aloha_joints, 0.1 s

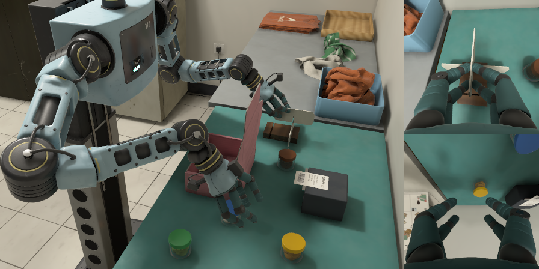R joints 28 71 -44 128 36 -64 -33, 499 -275 154, 64 0 -77, 0 100 0, 49, tips 19 -33 131, 19 32 131, -19 32 131, -19 -32 131. L joints -9 26 -5 124 5 -69 112, 498 290 98, 71 11 -70, 7 -99 -8, 0, tips 19 7 130, 19 -7 131, -19 -7 131, -19 6 130. Torso joints 735. Base. Camera 595 -898 767, -26 79 -55, 95 32 0
[-0.160, 0.447, -0.091, 2.170, 0.083, -1.205, 1.950, 0.00, 0.019, 0.007, 0.130, 0.019, -0.007, 0.131, -0.019, -0.007, 0.131, -0.019, 0.006, 0.130, 0.492, 1.246, -0.769, 2.237, 0.622, -1.125, -0.574, 0.44, 0.019, -0.033, 0.131, 0.019, 0.032, 0.131, -0.019, 0.032, 0.131, -0.019, -0.032, 0.131, 0.735, 0.000, 0.000, 0.000]

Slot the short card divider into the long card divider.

[-0.179, 0.435, -0.100, 2.133, 0.059, -1.149, 1.954, 0.00, 0.019, 0.000, 0.127, 0.019, 0.005, 0.125, -0.019, 0.006, 0.125, -0.019, -0.005, 0.125, 0.493, 1.245, -0.769, 2.236, 0.623, -1.125, -0.575, 0.45, 0.019, -0.033, 0.131, 0.019, 0.033, 0.131, -0.019, 0.033, 0.131, -0.019, -0.033, 0.131, 0.735, 0.000, 0.000, 0.000]
